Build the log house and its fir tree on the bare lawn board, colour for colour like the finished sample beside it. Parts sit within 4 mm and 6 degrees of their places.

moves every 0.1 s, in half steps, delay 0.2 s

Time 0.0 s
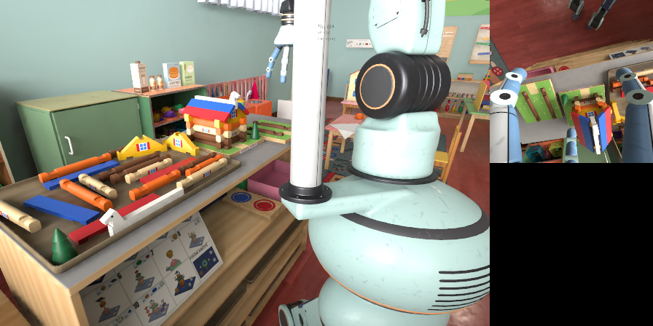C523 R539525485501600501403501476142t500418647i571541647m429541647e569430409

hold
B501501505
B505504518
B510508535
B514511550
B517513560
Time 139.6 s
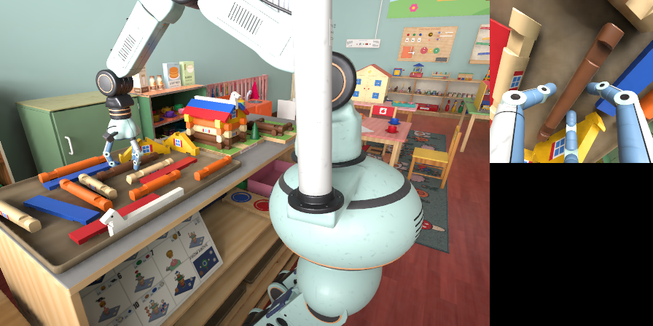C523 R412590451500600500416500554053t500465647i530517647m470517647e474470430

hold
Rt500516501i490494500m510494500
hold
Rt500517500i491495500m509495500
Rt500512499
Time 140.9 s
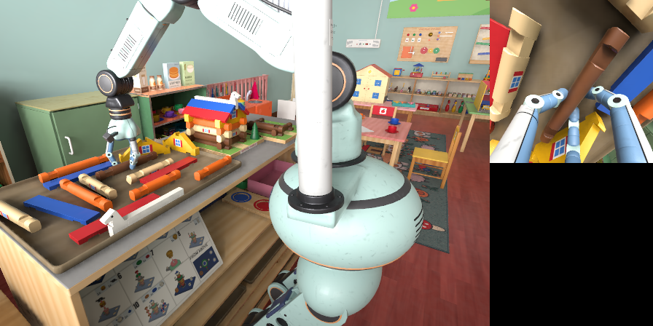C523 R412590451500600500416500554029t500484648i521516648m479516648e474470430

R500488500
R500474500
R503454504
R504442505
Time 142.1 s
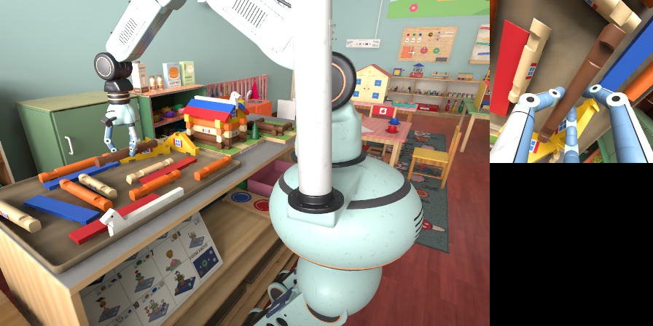C523 R413577452500600500415500553029t500480648i521512647m479512647e479462428

R540414535500490500500
R552416546500484500500
R560430553500480500500
R567440561501476498500
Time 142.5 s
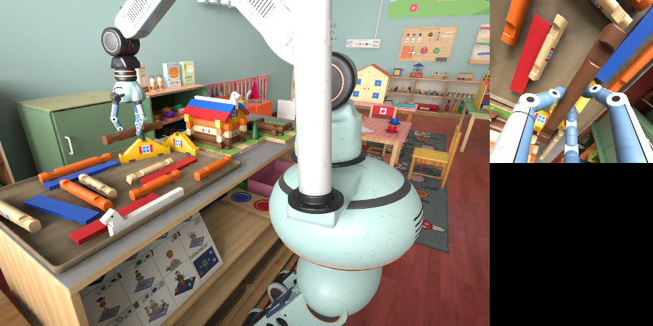C523 R421560459499600500412499547029t500480648i521512647m479512647e489452429

R570452565501474498500
R574460569500474500500
R576466570500474500500
R577470571501474498500
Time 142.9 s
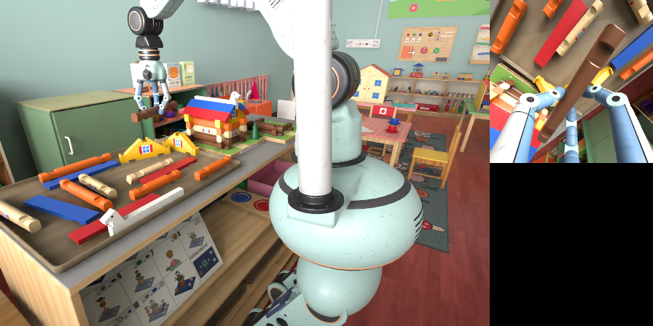C523 R436548474499600500404499529029t500480648i521512647m479512647e501444431

R577470571501472498500
R577470569501472498500
R578470570501474498500
R576470570501474498500
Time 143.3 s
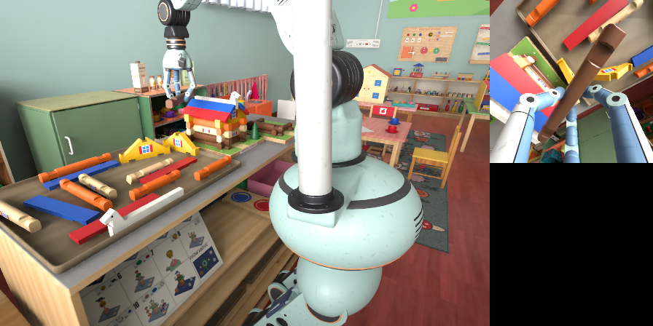C523 R456541491499600500400499506029t500480648i521512647m479512647e510440434

R576468573501472498500
R577470571500472500500
R577470569500474500500
R577468571501474498500
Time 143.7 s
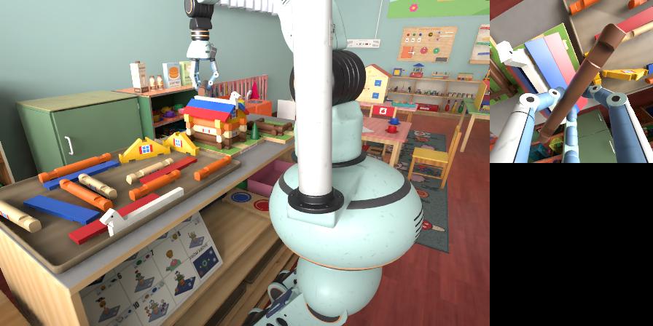C523 R473534507499600500401499485029t500480648i521512647m479512647e517439438

R577470571501472498500
R577472571501472498500
R576470570503472499500
R576470570502474501500
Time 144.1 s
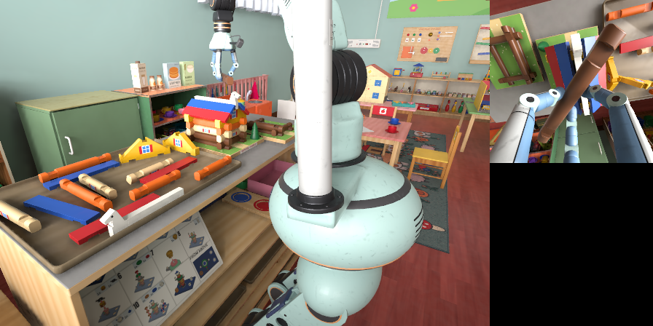C523 R488528521500600500405500468029t500480648i521512647m479512647e522441445

R577470571500474500500
R577470571501472498500
R576470573501472498500
R579476572501474498500
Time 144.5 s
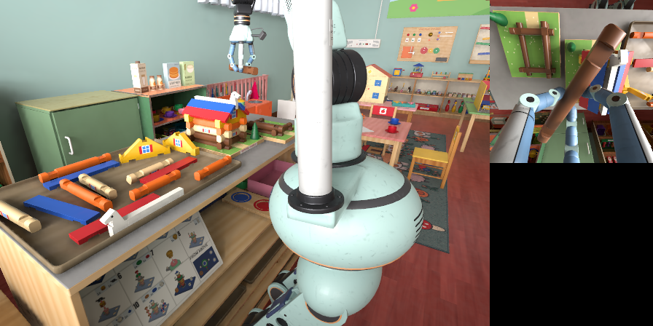C523 R505521537500600500414500449029t500480648i521512647m479512647e527445454

R579486572503474499500
R577510571502472501500
R571538566500472500500
R559566555501474498500
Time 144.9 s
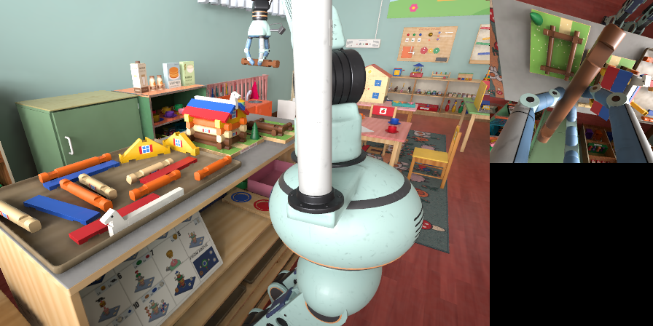C523 R523519553500600500427500432029t500480648i521512647m479512647e533454466

R547584544503476499500
R535596532502480501500
R526602523500484500500
R518606517501490498500
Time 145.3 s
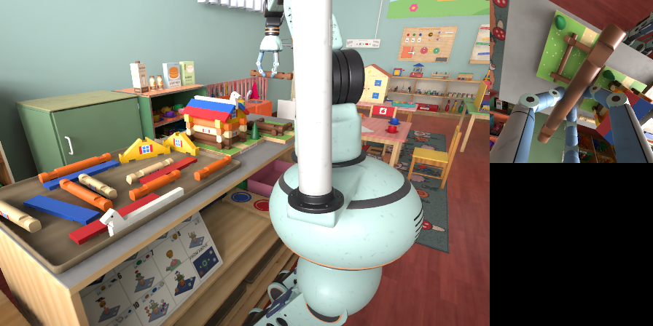C523 R534539563500600499441499419029t500480648i521512647m479512647e538465477

R514608512503494499500
R507606508
R504606505
R504590502
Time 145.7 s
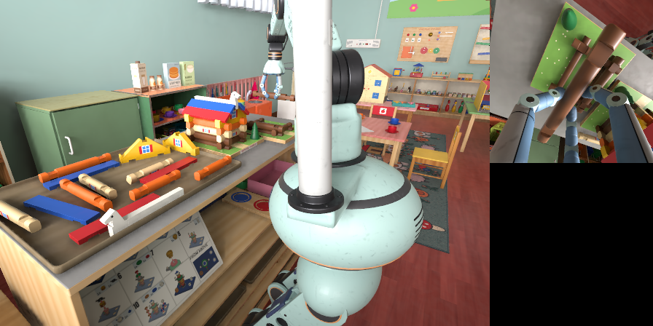C523 R537560566500600500445500417029t500480648i521512647m479512647e539473482

R502572501
R500548500
R500528500
R500516500
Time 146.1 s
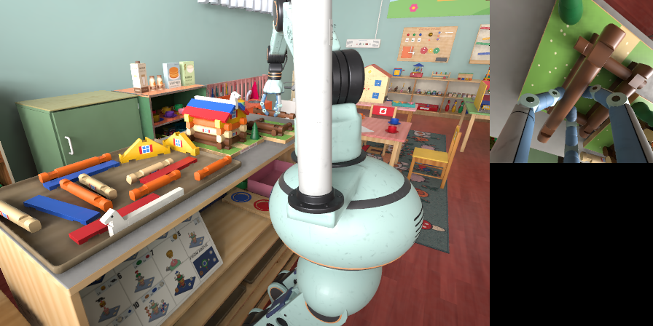C523 R537576566500600500445500417029t500480648i521512647m479512647e538480486

R500510500
hold
hold
R500500500
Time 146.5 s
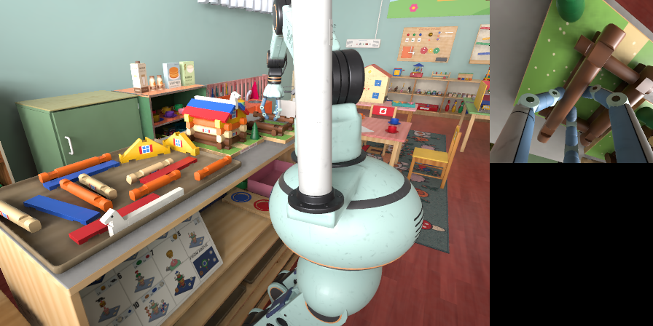C523 R537579566500600500445500417029t500480648i521512647m479512647e538481486

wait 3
R501502498506500494500
R500504496510500490500
R499504497508498493500
R500504500
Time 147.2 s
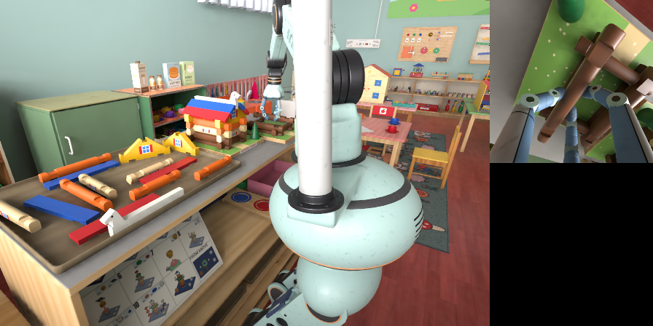C523 R538579566503600503445504417029t500480648i521512647m479512647e537479485

R502508501500500500500
R500510500
R498508499
R500508500
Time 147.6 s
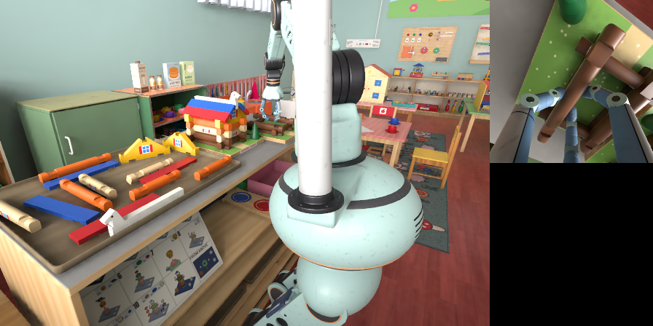C523 R538581566505600505445507416029t500480648i521512647m479512647e537479485

R500508500
R500508500
R500506500
R500506500
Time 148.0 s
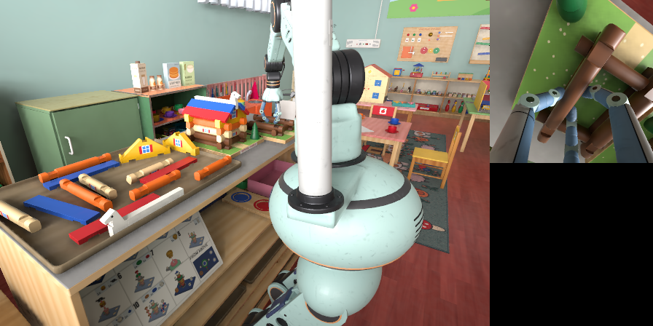C523 R537583566505600505445507416029t500480648i521512647m479512647e537480485

hold
hold
Rt500505499i499500500m501500500
R501502498t500502500
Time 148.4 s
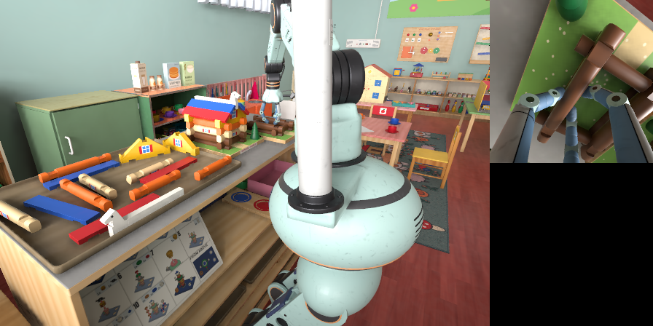C523 R537583566505600505445507416029t500480648i521512647m480512647e537480486

Rt500499500i501500500m499500500
Rt500498499i503500500m497500500
Rt500496499i505501500m495501500
Rt500486498i512505500m488505500
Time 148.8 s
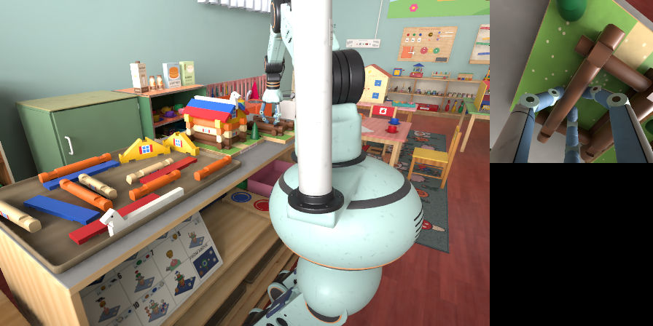C523 R537584566505600505445507416031t500478649i520513647m479513647e537480485

Rt500487498
Rt500493499i505503500m496502500
Rt500501499i498499499m502499499
Ri496498500m504498500
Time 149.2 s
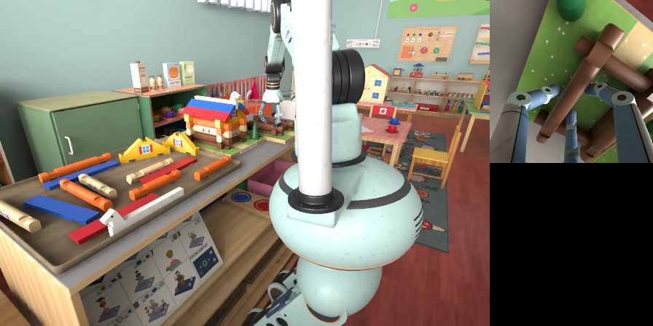C523 R537584566505600505445507416054t500466647i531517647m469517647e537480485

hold
hold
hold
R498498499
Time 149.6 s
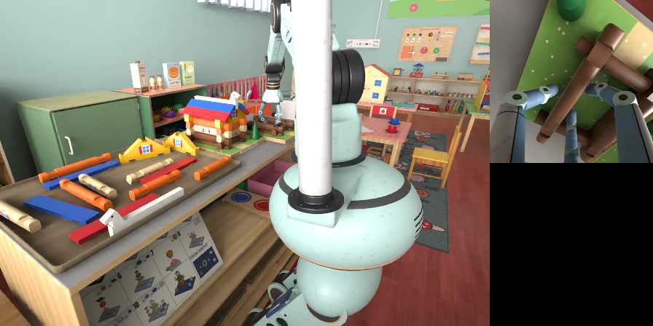C523 R537584566505600505445507416047t500468646i527516647m473516647e537480485

R497496496
R497484496
R498468499
R496444498
R495422493
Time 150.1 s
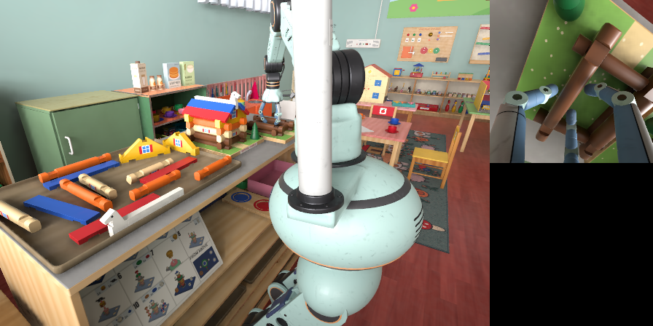C523 R537581565505600505445507416047t500468646i527516647m473516647e536478484

R491406488
R486396483500502500500
R480396478498506499500
R474398472498512499500
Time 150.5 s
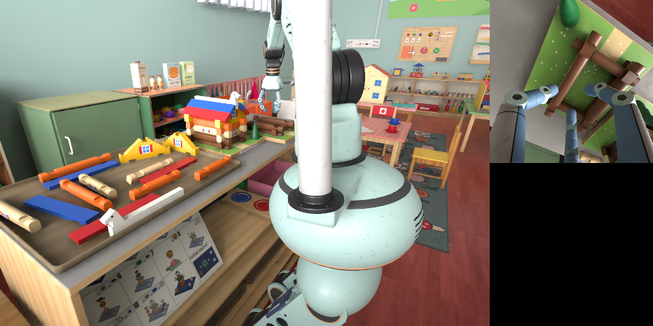C523 R535563564505600506445507417047t500468646i527516647m473516647e536467478

R467404464498518499500
R459414453496522498500
R449428443495526497500
R442442435496528498500
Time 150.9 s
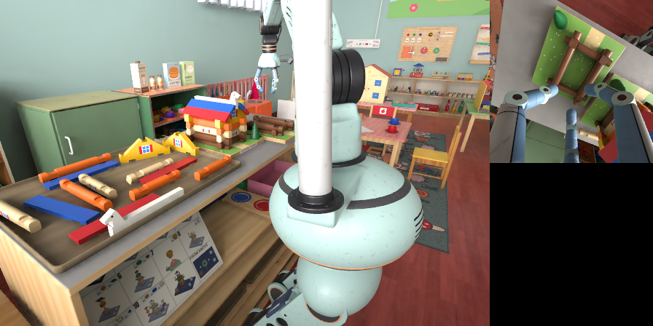C523 R528539555506600504435507425047t500468646i527516647m473516647e533455468

R435462426497528496500
R430480419497530496500
R430496419497530496500
R428504418496530495500
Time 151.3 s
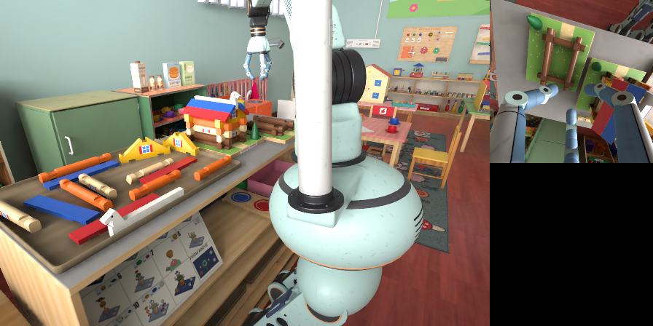C523 R514530539509600502420509440047t500468646i527516647m473516647e527446455

R428508418496530495500
R430508419497528496500
R428508418499528497500
R428508418497530496500
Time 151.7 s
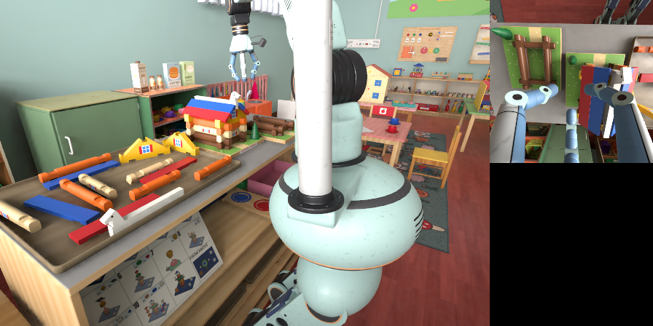C523 R499531521513599498409511460047t500468646i527516647m473516647e522441445

R430508419498530495500
R431506422498530495500
R430506419498530495500
R430508419500528496500
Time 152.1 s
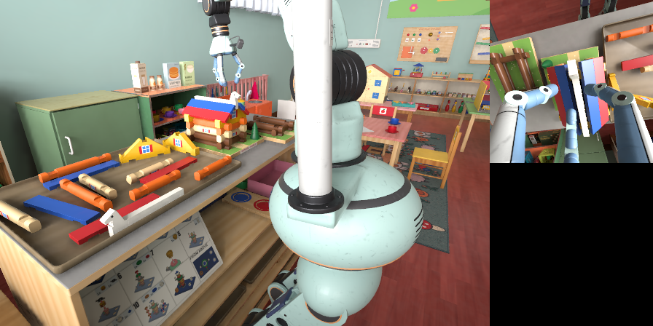C523 R485533505515599496403514478047t500468646i527516647m473516647e518439438

R430508419500528496500
R429508421498530495500
R428508418498530495500
R428508418501530494500
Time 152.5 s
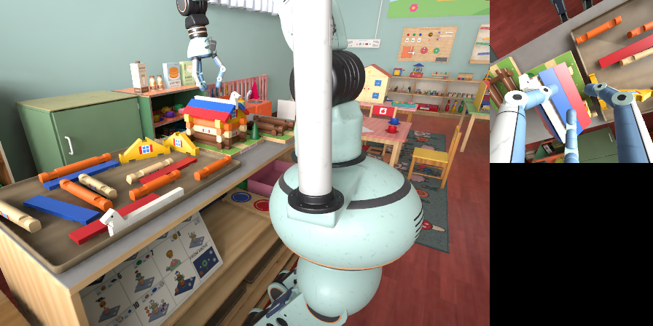C523 R469534486518598493402518500047t500468646i527516647m473516647e512439433

R428508418501528494500
R427512420501528494500
R431520422501530494500
R432530425501530494500
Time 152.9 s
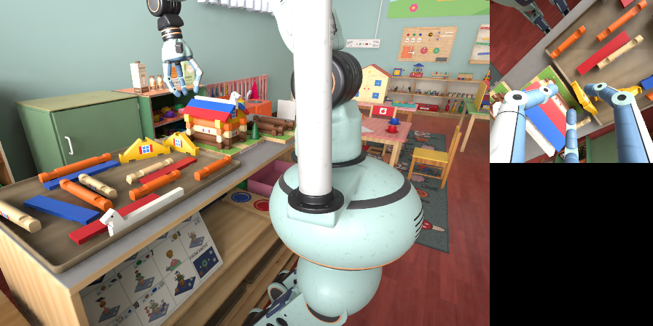C523 R454536468521597490405523522047t500468646i527516647m473516647e505441429

R438548430501528494500
R444564436501526494500
R453578448500520496500
R463588459502516496500
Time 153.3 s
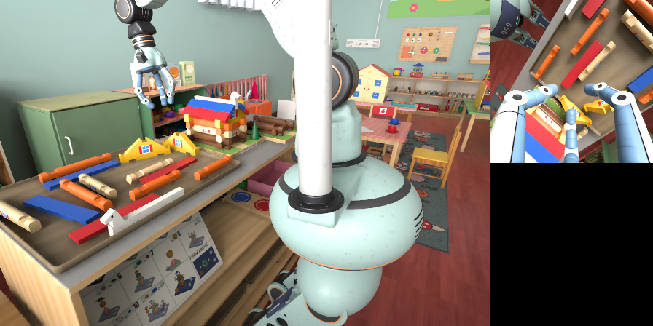C523 R439545452524596487414527542047t500468646i527516647m473516647e494447427

R475600471501510498500
R484598480500504500500
R491588488
R496572495
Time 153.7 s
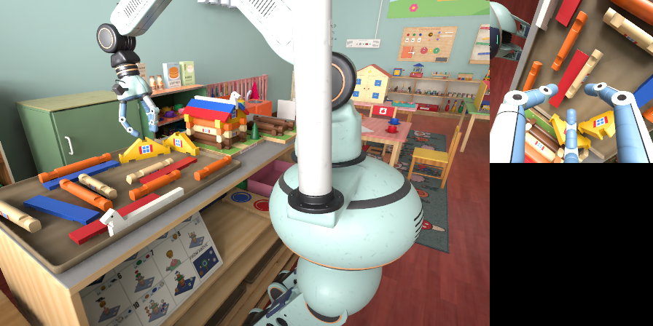C523 R432565443526595485419530551047t500468646i527516647m473516647e483458428

R500550500
R502528501
R500514500
R500508500
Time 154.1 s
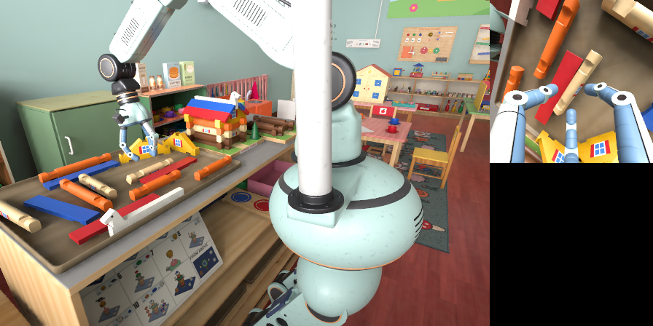C523 R431579442525596485419530551047t500468646i527516647m473516647e478463429

hold
R500500500
hold
hold
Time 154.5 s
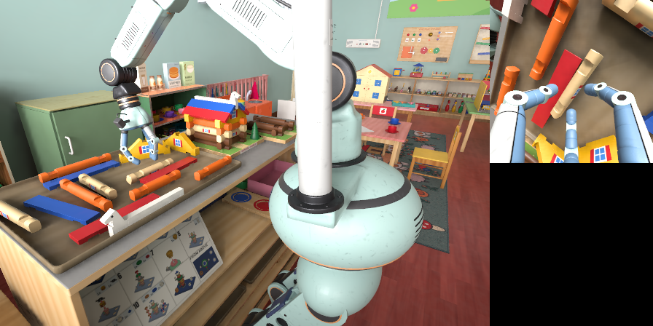C523 R431580442525596485419529551047t500468646i527516647m473516647e478464429

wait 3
R500514500503502506500t500498500i502501500m498501500
R502524501507502513500
R502528501506500510500
R500526500503500506500
R499522502
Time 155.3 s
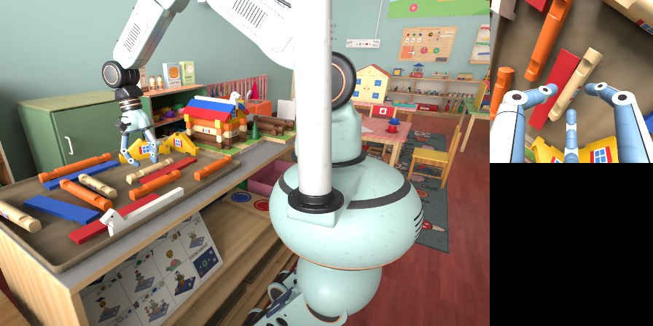C523 R431584442519597487418523552050t500466646i529516647m471516647e478463429

R500516500
R500514500
R500512500
R500506500
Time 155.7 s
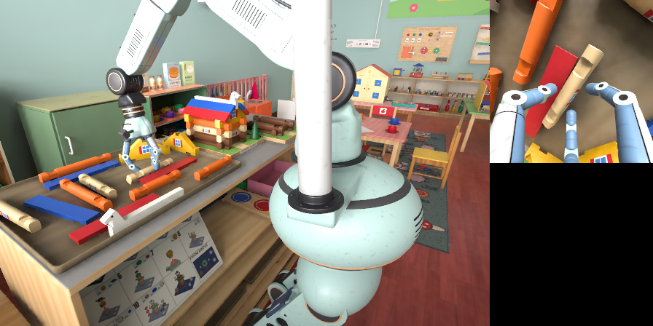C523 R431589442518598488418521553051t500466646i529517647m471517647e477465429

hold
hold
Rt500515502i491495500m509495500
Rt500514503
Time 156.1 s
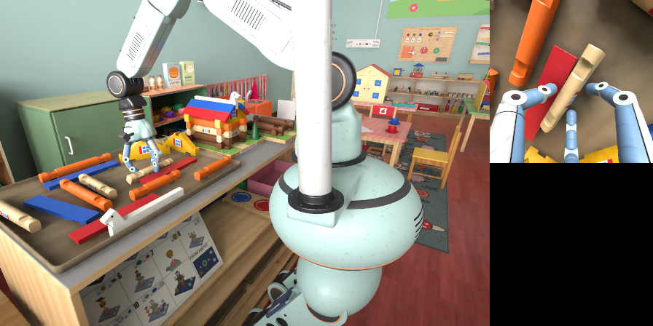C523 R431590442518598488418521553051t500466646i529517647m471517647e477465429

Rt500515501
Rt500519497
Rt500522495i496497499m504498499
Rt500523494i495495498m504496498
